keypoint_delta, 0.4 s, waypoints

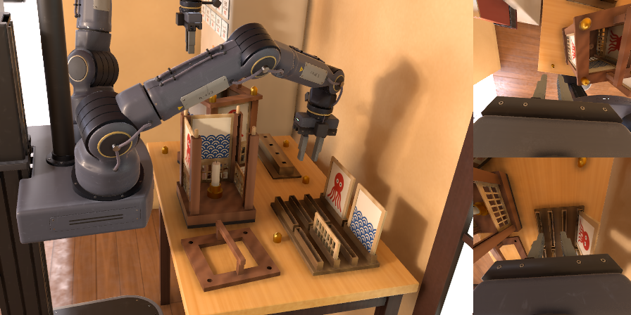R 236 580 1210, -10 99 -3, 96 10 26, 32. L -126 392 1573, 1 100 0, 33 0 -95, 20. Base. Camera 756, 3 44 90, 100 -6 0

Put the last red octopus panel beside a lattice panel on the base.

R582488458523506505523496505 L500500500 B500500500
